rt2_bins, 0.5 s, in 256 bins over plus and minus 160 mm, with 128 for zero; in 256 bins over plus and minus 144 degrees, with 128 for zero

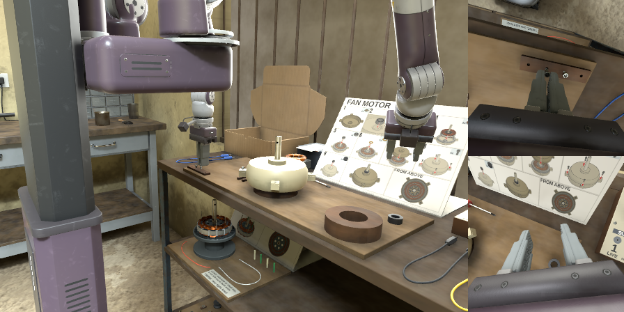R 555 -295 168, 55 35 -76, 54 -84 0, 46. L 349 281 47, 0 0 -100, -5 100 0, 8. Base. Camera -242 -705 352, 57 78 -24, 81 -59 1

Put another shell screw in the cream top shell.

0 128 128 128 128 128 128 131 147 83 160 128 128 122 255 128 128 128
